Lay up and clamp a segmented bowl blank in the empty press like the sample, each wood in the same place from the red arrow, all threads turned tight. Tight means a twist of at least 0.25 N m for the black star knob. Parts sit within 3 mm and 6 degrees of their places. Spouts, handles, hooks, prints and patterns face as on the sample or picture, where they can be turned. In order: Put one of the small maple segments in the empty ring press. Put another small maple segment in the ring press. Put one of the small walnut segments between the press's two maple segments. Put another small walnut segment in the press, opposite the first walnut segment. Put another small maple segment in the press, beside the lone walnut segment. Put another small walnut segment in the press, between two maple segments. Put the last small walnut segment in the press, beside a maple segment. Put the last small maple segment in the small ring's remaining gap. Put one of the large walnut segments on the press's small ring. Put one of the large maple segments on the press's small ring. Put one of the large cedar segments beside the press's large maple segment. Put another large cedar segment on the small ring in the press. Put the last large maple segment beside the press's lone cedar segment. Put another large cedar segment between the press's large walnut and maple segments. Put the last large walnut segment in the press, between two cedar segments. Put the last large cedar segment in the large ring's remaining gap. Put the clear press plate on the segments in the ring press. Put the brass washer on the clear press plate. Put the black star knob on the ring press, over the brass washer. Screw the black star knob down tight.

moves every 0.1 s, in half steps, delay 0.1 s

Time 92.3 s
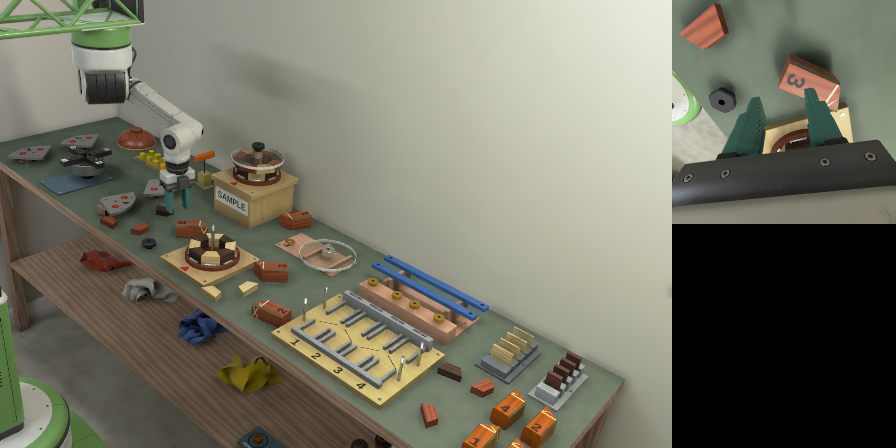C528 R397756730500600500575500566044e332662767

R444504597500452500500e400506447
R446510596500452500500e429506454
R451520587501458502500
R459530571501464502500
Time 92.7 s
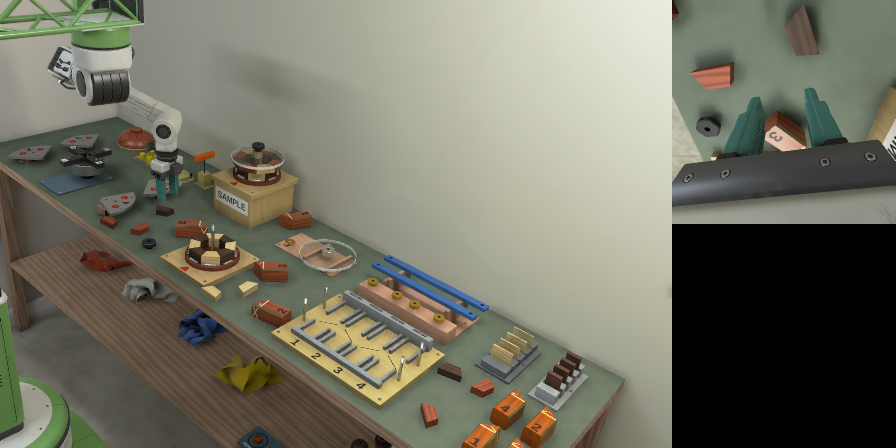C528 R385757751500600500548500588044e312660757

R473536544500472500500
R487532523500480500500
R496520508
hold
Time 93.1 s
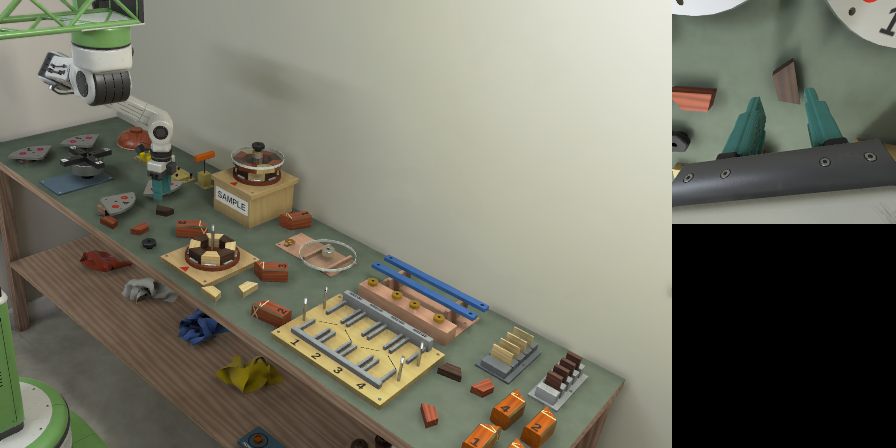C528 R379764762500600500528500596044e308664753

R500500500
hold
hold
R502514499
R503532498
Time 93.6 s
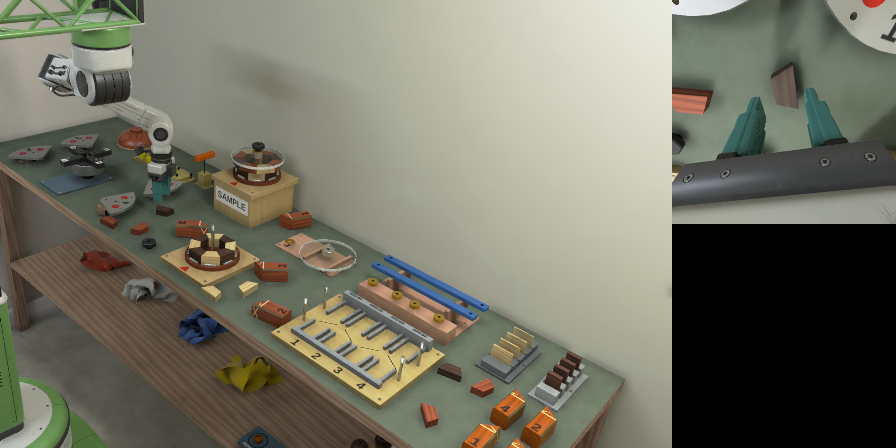C528 R379765762500600500527500596044e308665753

R503548498
R502554499
R501546502502500499500
R500532500
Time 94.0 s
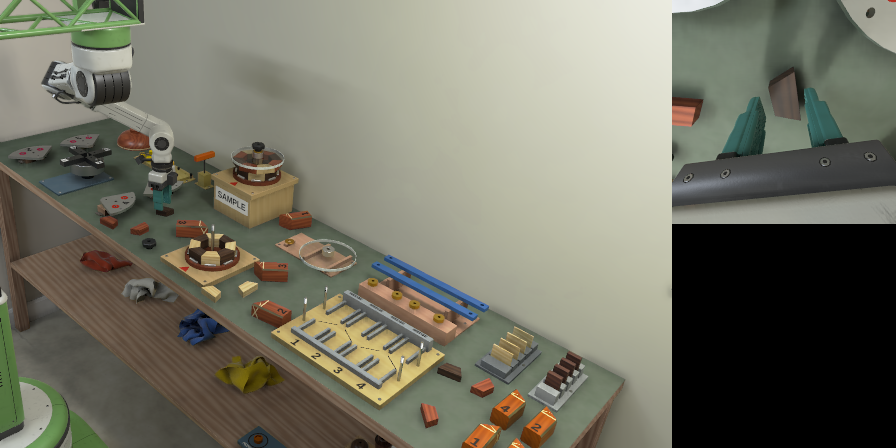C528 R379772762500600500527500596044e310671753

R502516499
hold
hold
R500498500500500500476
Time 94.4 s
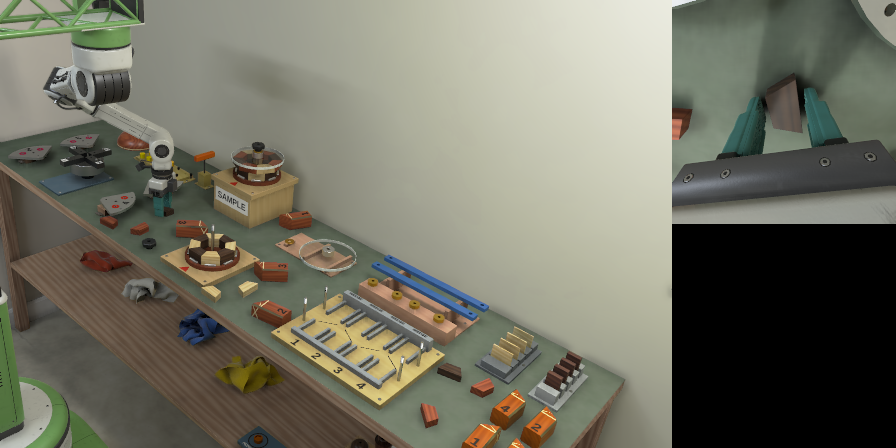C528 R380778762500600500527500596044e311674752

hold
R500500500
hold
hold
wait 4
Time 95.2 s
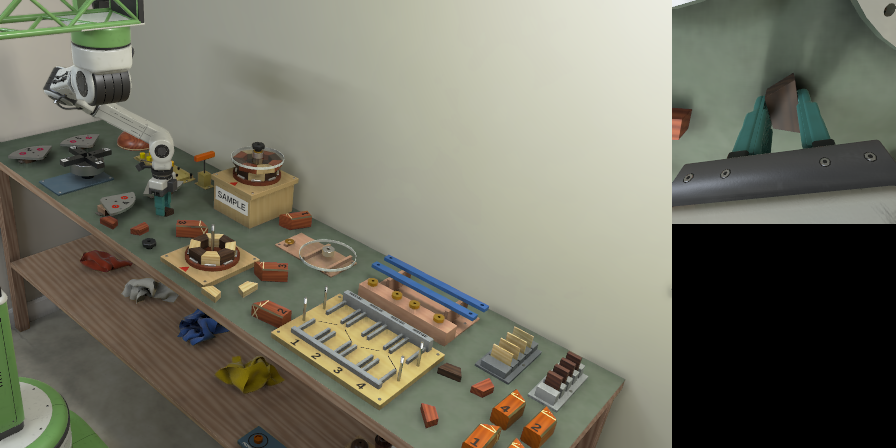C528 R380778762500600500527500596030e311674752

hold
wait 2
R500482500
R502462499500502500500
R505436493500510500500
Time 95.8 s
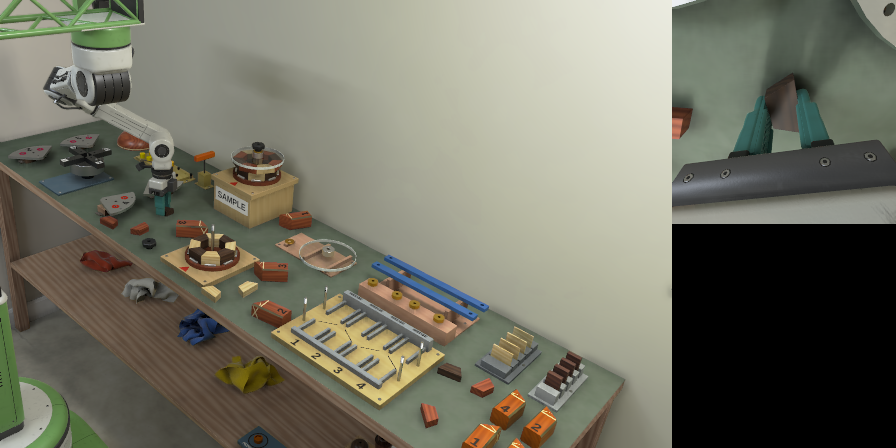C528 R380777762500600500527500596029e311673752

R513420484500518500500e500440520
R532416470500522500500e514442527
R551426455500524500500
R565448441498526501500
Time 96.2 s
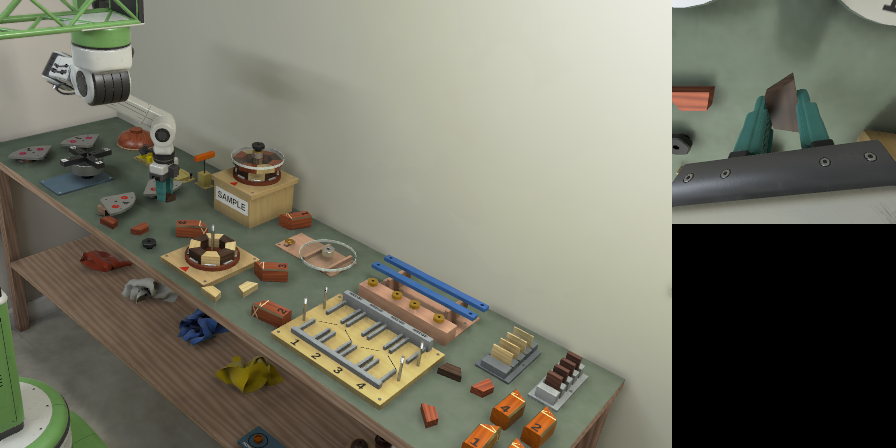C528 R383762759500600501538499593029e311663756

R572466433498526501500
R578480428500524500500
R578490428500524500500
R580494427500526500500
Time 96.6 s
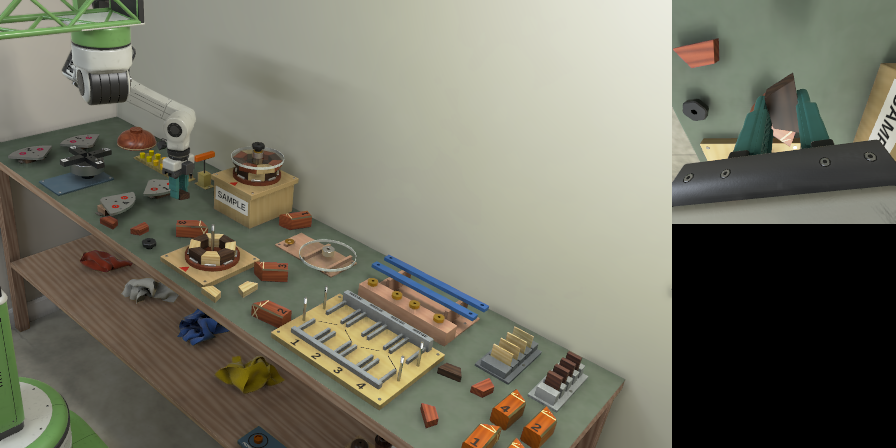C528 R398753745500600500554500584029e324663764

R580494427500526500500
R580494427500526500500
R580494427500524500500
R578494428500524500500e621522504
